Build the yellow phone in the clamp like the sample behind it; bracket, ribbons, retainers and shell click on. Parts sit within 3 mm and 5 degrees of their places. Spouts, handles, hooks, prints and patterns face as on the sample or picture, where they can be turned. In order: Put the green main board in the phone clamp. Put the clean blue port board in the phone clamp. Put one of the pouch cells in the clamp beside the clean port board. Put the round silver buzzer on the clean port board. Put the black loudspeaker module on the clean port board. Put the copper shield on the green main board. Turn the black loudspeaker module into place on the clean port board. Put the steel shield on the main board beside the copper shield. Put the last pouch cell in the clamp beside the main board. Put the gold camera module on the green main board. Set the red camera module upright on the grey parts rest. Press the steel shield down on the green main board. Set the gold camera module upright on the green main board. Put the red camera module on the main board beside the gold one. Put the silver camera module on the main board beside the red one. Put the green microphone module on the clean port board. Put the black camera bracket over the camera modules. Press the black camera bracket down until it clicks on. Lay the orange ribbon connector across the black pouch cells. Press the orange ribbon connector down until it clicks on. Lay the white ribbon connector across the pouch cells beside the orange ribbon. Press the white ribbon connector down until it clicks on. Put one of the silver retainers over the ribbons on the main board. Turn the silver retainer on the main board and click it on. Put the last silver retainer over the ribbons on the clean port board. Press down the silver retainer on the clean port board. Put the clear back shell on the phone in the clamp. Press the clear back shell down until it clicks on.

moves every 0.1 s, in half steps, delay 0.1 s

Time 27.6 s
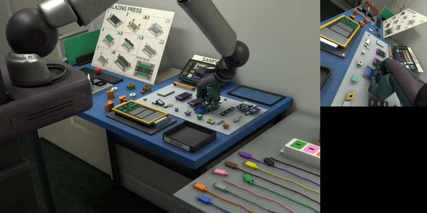C524 R530651569498600497447501585001t518536607i518559608m507544574r490540566l478539560e503528525

Rt500501498m500500497r500500497l501500497
Rt501503498i501496498m500500497
Rm500500497r500500497
R496490499t501504499i501495499m500500497r500500497l500500498
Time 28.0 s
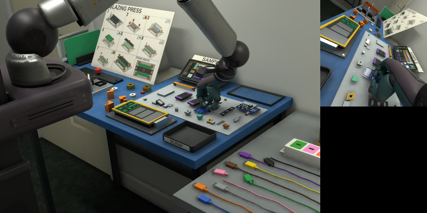C524 R530651569498600497447501585001t518535605i518558607m507544572r490540564l479539557e503528525

R493482495500498500500t500505498i501495498m500500497l500500498
R480470491500496500500t500506497i501494497m500500497r500500497l500500498
R463464485500494500500t500507497m500500497l501501498
R437464475500490500500m500500497r500501497l501501498
